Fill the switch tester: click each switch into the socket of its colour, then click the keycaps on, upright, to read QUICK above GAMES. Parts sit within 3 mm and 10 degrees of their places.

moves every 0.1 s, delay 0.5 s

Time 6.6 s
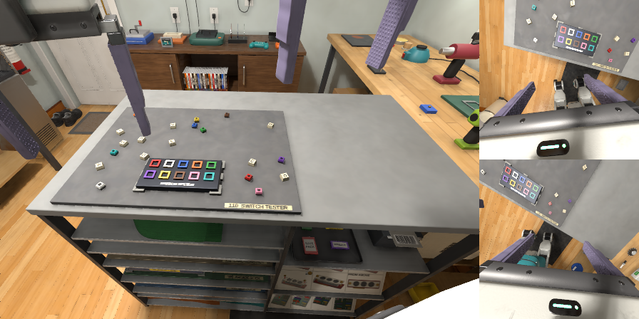C544 R530527321500600500594500534128e593479286 L450545308500600500594500534128e402491252 E480544

hold
B500500504
B500500513
B500500526
R499500500 B500500539
L499500499 B500500550
R499500500 L499500499 B500500559
R499500500 B500500567
L499500500 B500500572
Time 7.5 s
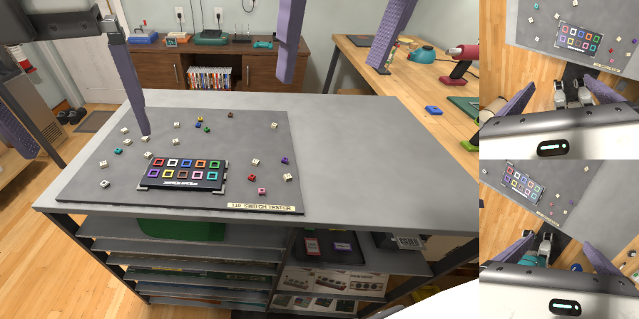C544 R530527321500600500594500534128e594479285 L450545308500600500594500534128e402491253 E480544

R499500500 B500500575
B500500575
B500500574
B500500570
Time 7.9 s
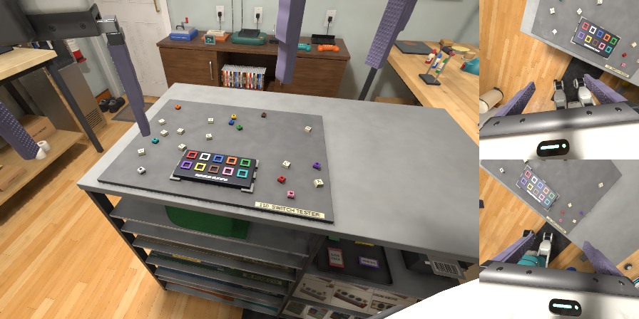C544 R530527321500600500594500534128e593479286 L450545308500600500594500534128e402491251 E480544

B500500563
B500500554
B500500544
R501500500 B500500533
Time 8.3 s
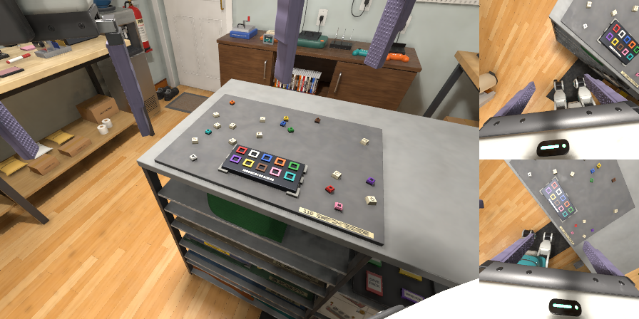C544 R529527321500600500594500534128e595479284 L450545308500600500594500534128e403491254 E480544

L501500500 B500500520
B501500508
R502500500 L502500501 B508500501
L501500501 B521500499
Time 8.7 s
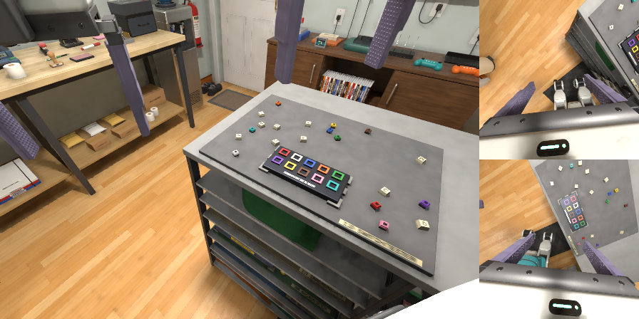C544 R529527321500600500594500534128e594479285 L450545308500600500594500534128e402491253 E480544

B535500500
B546500500
B555500500
B560500500
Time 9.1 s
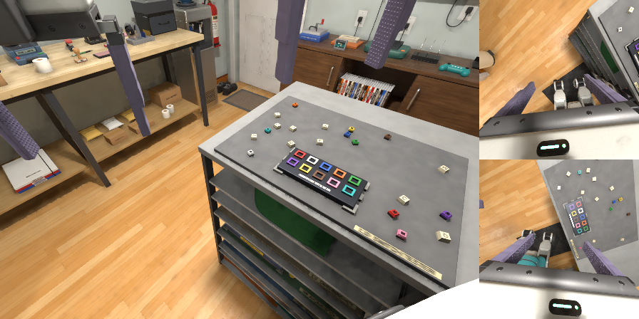C544 R530527321500600500594500534128e593479286 L450545308500600500594500534128e402491251 E480544

B562500501
B560500501
B554500500
B546500500
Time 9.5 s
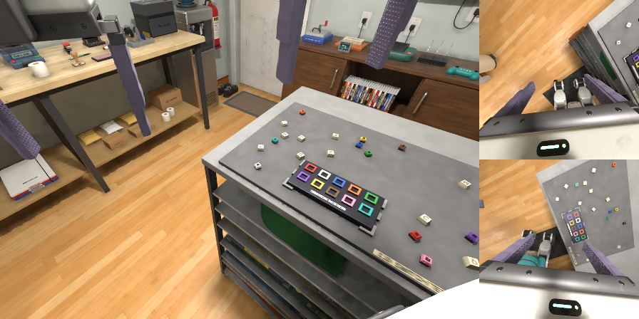C544 R530527321500600500594500534128e595479283 L450545308500600500594500534128e403491249 E480544

B535500500
B522500500
B509500499
B501500494
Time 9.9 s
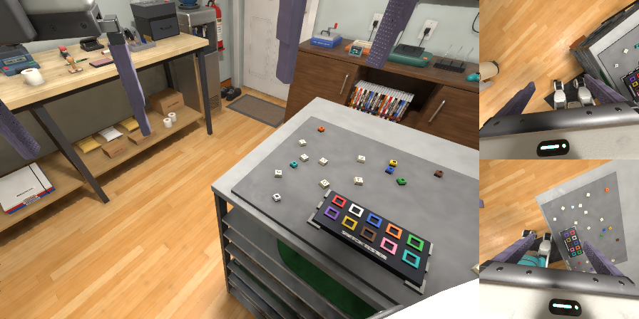C544 R530527321500600500594500534128e595479283 L450545308500600500594500534128e403491248 E480544

B498500483
B499500469
L501500501 B501500456
R501500500 L501500501 B501500446
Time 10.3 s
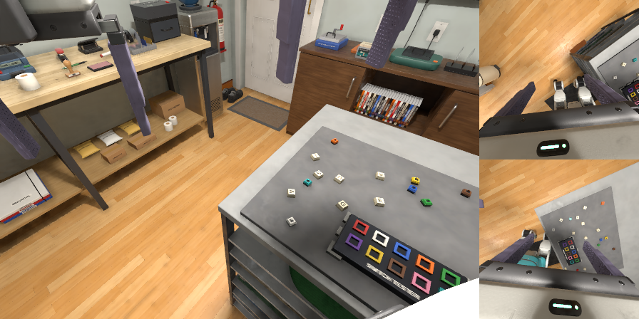C544 R530527321500600500594500534128e594479285 L450546308500600500594500534128e403491251 E480544

L501500501 B501500438
R501500499 B500500432
R501500500 B500500427
B500500425
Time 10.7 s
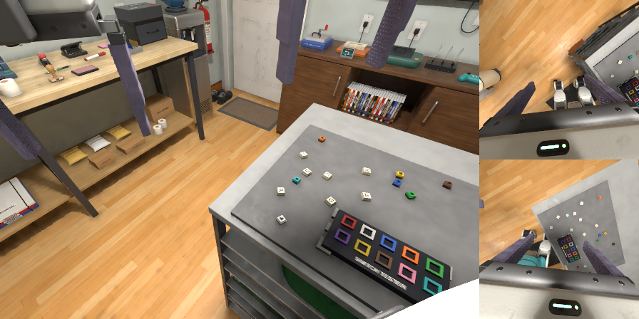C544 R530527321500600500594500534128e593479286 L450545308500600500594500534128e402491252 E480544

B500500425
B500500427
B500500432
B500500439
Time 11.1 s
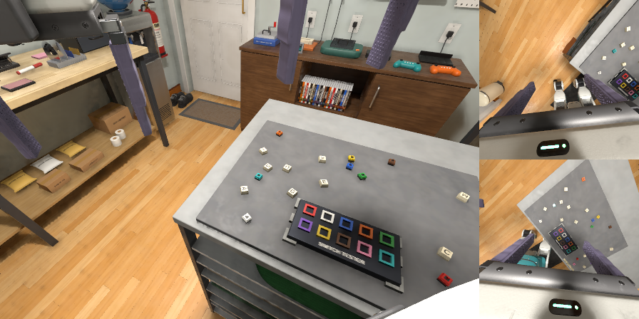C544 R530527321500600500594500534128e592479288 L450545308500600500594500534128e401491249 E480544

B500500448
B500500458
B500500470
R499500500 B500500483
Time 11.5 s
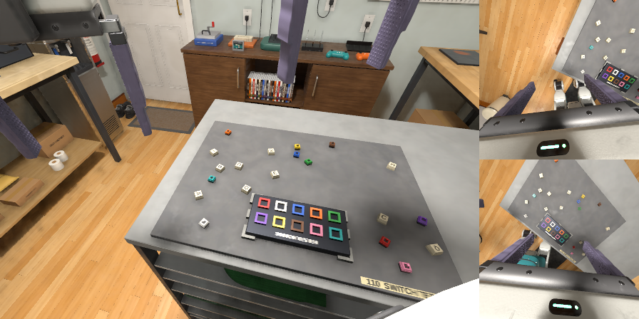C544 R530527321500600500594500534128e592479288 L450545308500600500594500534128e401491249 E480544

R498500500 L499500499
hold
hold
hold
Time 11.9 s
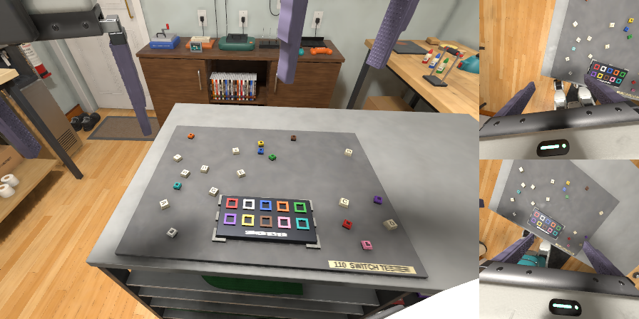C544 R530527321499600500594500534128e593479287 L450545308500600500594500534128e402491251 E480544

L500500500
hold
hold
hold
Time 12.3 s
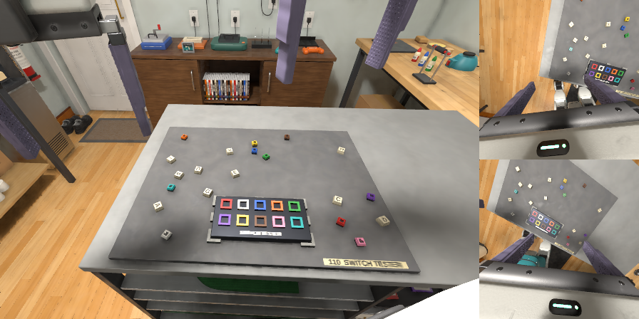C544 R530527321500600500594500534128e594479286 L450545308500600500594500534128e402491252 E480544

E505502
E526511
E553522
E572530
E571529
E549520
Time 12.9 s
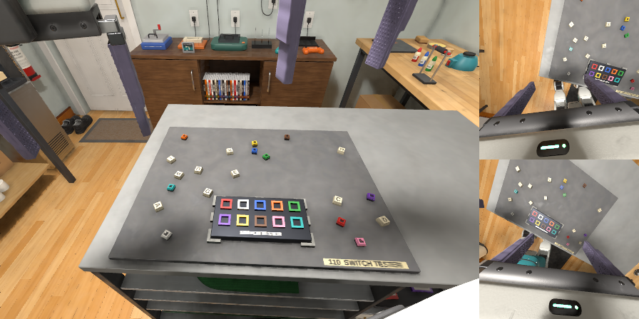C544 R530527321500600500594500534128e593479286 L450545308500600500594500534128e402491252 E480544

hold
hold
hold
hold
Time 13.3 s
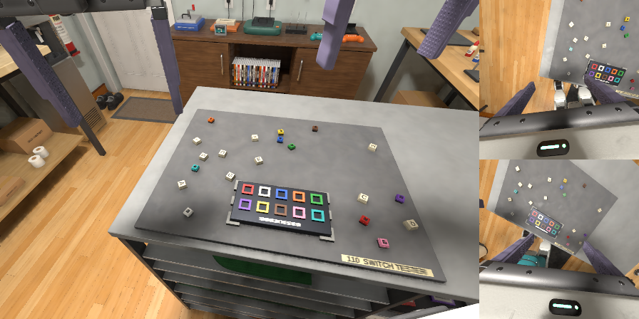C549 R549525314500600500599500513128e603477266 L468544318500600500599500513128e409490274 E493549

hold
hold
hold
R501500500500501500500
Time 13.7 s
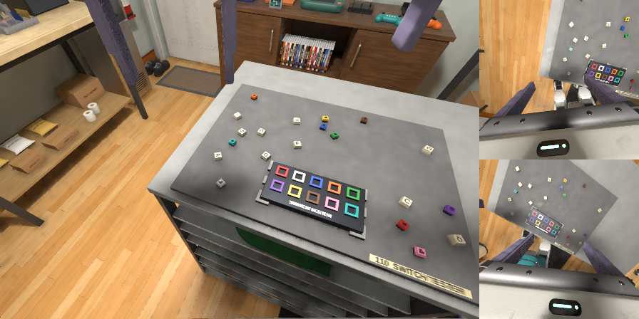C552 R559524308500600500600500500128e607476253 L479543322500600500600500501128e415489285 E500552

R503498501501502501500
R506496502502505502500
R509495503503507503500
R513494504504509504500
R516492504505512505500
R519491504505515507500
R522490505505517508500
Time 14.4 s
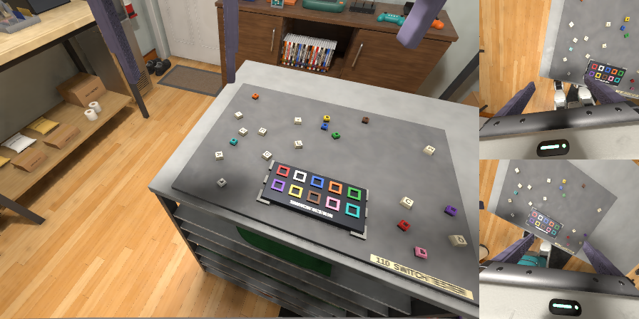C552 R560523308499600501600501498128e607477253 L479543322500600500600500500128e415489286 E500552

R525490506506518509500e517512480
R527490505506520511500e519515478
R529490504506521513500e520520478
R530492505506522515500e521524479
